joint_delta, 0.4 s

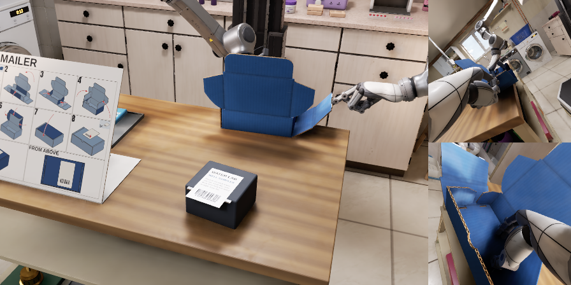R joints 80 13 -124 97 16 -52 114, 518 117 819, 5 -5 -100, 83 55 1, 50, tips 13 17 134, 26 84 135, 7 84 135, -11 44 72. L joints 53 70 -118 70 17 67 28, 493 401 854, 4 -46 -89, -7 88 -46, 0, tips 28 -88 98, 24 -116 134, 5 -41 72, -11 -43 71. Torso joints 822. Base. Camera 1655 338 1410, -82 -24 -51, -29 96 1

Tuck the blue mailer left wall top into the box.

R496491495485512513492506t500499501i503510501m500500500r500500500 L561542506635450396546541t485568535i501541498m501461561r500500500 T499 B500500500
